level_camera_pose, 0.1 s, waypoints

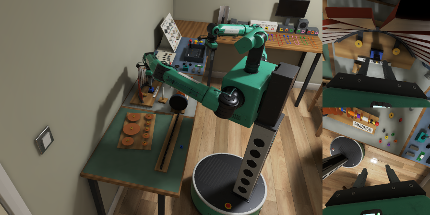R 364 837 1677, -1 100 0, -28 -1 96, 56. L -70 1012 1587, 3 100 -2, 22 1 98, 40. Base. Camera 1116, 0 62 78, 100 -1 0
R591709669499600500472499596056 L483753647503600498522501598040 B500500500

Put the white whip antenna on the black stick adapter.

L492746637503600499522501598040 B500499500
